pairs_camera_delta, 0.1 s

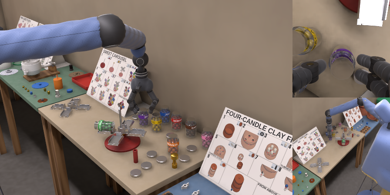R -14 61 1843, 5 91 41, -95 -8 29, 52, tips 0 -38 176, 15 37 178, -15 37 178. Base. Camera 899, -5 -91 -41

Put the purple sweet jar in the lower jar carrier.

position x=+0 y=+0 z=+0 grip=-2 thumb thumb_x=+0 thumb_y=+3 thumb_z=+0 index index_x=+0 index_y=-2 index_z=+0 middle middle_x=+0 middle_y=-2 middle_z=+0 | base forward=+0 left=+0 turn_left=+0.0
